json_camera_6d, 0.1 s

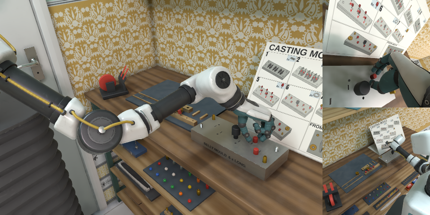R 272 85 743, 18 90 41, 98 -18 -4, 20, tips 15 29 124, 23 64 126, 7 65 126, -10 41 65, -22 39 59. Base. Camera 522, -10 -87 -48
{"arm": {"position": [0.272, 0.085, 0.743], "rotation": [-0.040, -0.407, 0.912, 0.984, -0.177, -0.035], "gripper": 0.020, "thumb": [0.015, 0.029, 0.124], "index": [0.023, 0.064, 0.126], "middle": [0.007, 0.065, 0.126], "ring": [-0.010, 0.041, 0.065], "little": [-0.022, 0.039, 0.059]}, "base": [0.000, 0.000, 0.000]}

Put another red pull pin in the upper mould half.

{"arm": {"position": [0.273, 0.083, 0.742], "rotation": [-0.040, -0.407, 0.912, 0.984, -0.177, -0.035], "gripper": 0.021, "thumb": [0.015, 0.028, 0.124], "index": [0.023, 0.065, 0.126], "middle": [0.007, 0.066, 0.126], "ring": [-0.010, 0.040, 0.065], "little": [-0.021, 0.039, 0.059]}, "base": [0.000, 0.000, 0.000]}
